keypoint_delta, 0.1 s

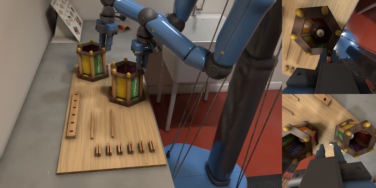R -146 505 1089, -10 99 -2, -79 -7 61, 30. L 26 531 968, -6 99 13, 92 0 39, 16. Base. Camera 726, 3 58 82, 100 -4 0

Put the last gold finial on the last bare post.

R500500500 L500502500484499495514499507 B500500500
